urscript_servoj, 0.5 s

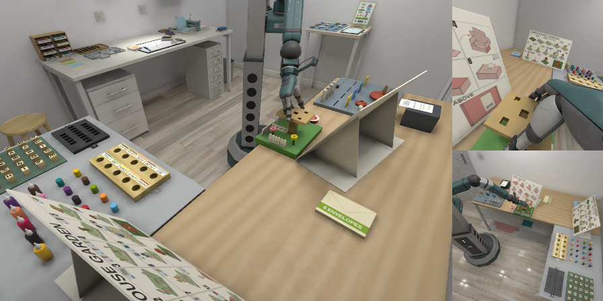R joints 89 67 72 -4 40, 101 -744 912, 39 -24 -89, -50 -86 1, 70, tips 15 -13 123, 15 101 125, 6 44 73. Torso joints 748. Base. Camera -16 -1557 1357, -14 77 -62, 99 16 -2
servoj([1.5602, 1.1661, 1.2526, -0.0688, 0.6941])
rq_move(69)
set_thumb([0.015, -0.013, 0.123])
set_index([0.015, 0.101, 0.125])
set_middle([0.006, 0.044, 0.073])
set_torso([0.748])
set_base([0.000, 0.000, 0.0000])

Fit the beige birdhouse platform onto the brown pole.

servoj([1.5601, 1.1339, 1.2686, -0.0525, 0.6942])
rq_move(67)
set_thumb([0.014, -0.013, 0.123])
set_index([0.015, 0.105, 0.123])
set_middle([0.006, 0.044, 0.075])
set_base([0.000, 0.000, -0.0001])
